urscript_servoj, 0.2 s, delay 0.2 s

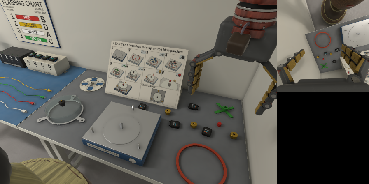R joints 30 0 19 101 0 59 -30, 460 -252 1127, 0 0 -100, 0 100 0, 132. Torso joints 230. Base. Camera 102 -272 1393, 63 47 -61, 58 -81 -3
servoj([0.5308, 0.0034, 0.3370, 1.7627, 0.0006, 1.0376, -0.5309])
rq_move(0)
set_torso([0.230])
set_base([0.000, 0.000, 0.0000])

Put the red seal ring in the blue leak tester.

servoj([0.5301, -0.0043, 0.3374, 1.7692, 0.0006, 1.0355, -0.5304])
set_base([0.029, -0.032, 0.0286])
